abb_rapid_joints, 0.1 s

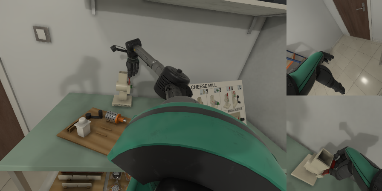R joints 88 85 -61 48 -124 72 -151, 373 -828 207, -2 -2 -100, 37 -93 1, 16, tips 15 29 124, 21 71 125, 4 49 124, -12 56 122, -28 57 109. L joints 126 45 -60 93 86 -115 45, 434 205 495, 0 0 -100, -100 0 0, 96, tips 15 12 123, 21 -106 124, 4 -106 125, -13 -107 122, -28 -104 102. Torso joints 259. Base. Head -73 26. Camera 77 -88 481, 22 -86 -46, -95 -30 10
T_ROB_R: MoveAbsJ [87.9,85.1,-60.8,48.2,-124.1,72.4,-150.5], vmax, fine, tool0;
T_ROB_R: g_MoveTo 15.8;
T_ROB_R: Set_thumb [14.9,29.1,124.4];
T_ROB_R: Set_index [21.0,70.9,125.5];
T_ROB_R: Set_middle [3.9,49.0,123.6];
T_ROB_R: Set_ring [-12.4,55.6,122.0];
T_ROB_R: Set_little [-27.9,57.5,109.2];
T_ROB_L: MoveAbsJ [125.8,45.3,-59.5,92.9,85.7,-115.3,45.2], vmax, fine, tool0;
T_ROB_L: g_MoveTo 96.0;
T_ROB_L: Set_thumb [15.1,12.0,123.1];
T_ROB_L: Set_index [21.1,-105.7,124.2];
T_ROB_L: Set_middle [4.0,-106.2,125.3];
T_ROB_L: Set_ring [-12.5,-106.9,121.5];
T_ROB_L: Set_little [-28.1,-104.4,102.2];
Set_torso [258.5];
Set_base [0.0,0.0,0.0];
Set_head [-72.6,25.7];

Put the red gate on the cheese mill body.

T_ROB_R: MoveAbsJ [85.1,86.2,-62.1,49.3,-121.6,70.0,-148.9], vmax, fine, tool0;
T_ROB_R: g_MoveTo 1.0;
T_ROB_R: Set_thumb [16.9,41.0,121.4];
T_ROB_R: Set_index [20.7,59.8,123.2];
T_ROB_R: Set_middle [3.9,48.9,123.6];
T_ROB_R: Set_ring [-12.9,56.1,121.9];
T_ROB_R: Set_little [-27.8,57.4,109.2];
Set_base [-0.2,0.0,0.0];
